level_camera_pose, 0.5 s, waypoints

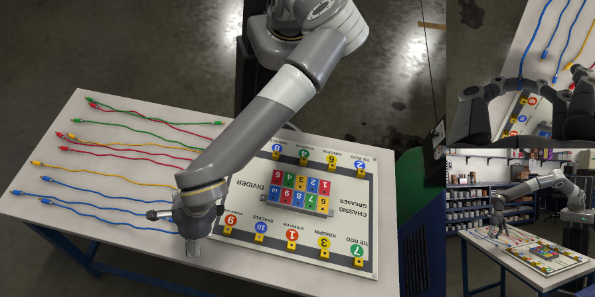R -87 818 304, -17 99 3, -12 -5 99, 4, tips 0 -16 158, 30 104 171, 0 12 160, -30 104 172. Base. Camera 919, 0 83 56, 100 0 0
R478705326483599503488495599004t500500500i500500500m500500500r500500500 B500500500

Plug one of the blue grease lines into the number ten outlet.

R492695339449586494473491596000t500513492i500497501m500478485r500497501
